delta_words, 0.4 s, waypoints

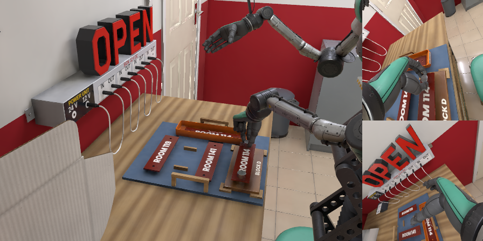R 143 316 1267, -51 39 -77, -71 31 63, 96, tips 15 -12 123, 21 106 124, 4 106 125, -13 107 122, -28 104 102. L 235 570 980, -2 100 -1, 17 -1 -99, 18, tips 15 -31 124, 24 -64 125, 6 -64 125, -10 -42 56, -22 -42 51. Base. Camera 633, 1 45 89, 100 -2 0

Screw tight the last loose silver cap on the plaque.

R right 0 L left 1 down 1 cw 52 tipright 1 close 15t501487496i499507498m500506498r500501500l500500500 B500500500
